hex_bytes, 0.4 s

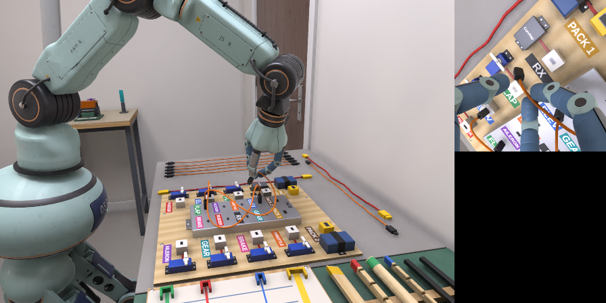R 64 281 687, -17 93 33, 43 37 -82, 17, tips 0 -32 146, 8 4 147, -8 4 147. Base. Camera 367, -1 31 95, 100 4 0

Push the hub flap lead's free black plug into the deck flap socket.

800800800800800800E3C800800800800800800800800800800800800
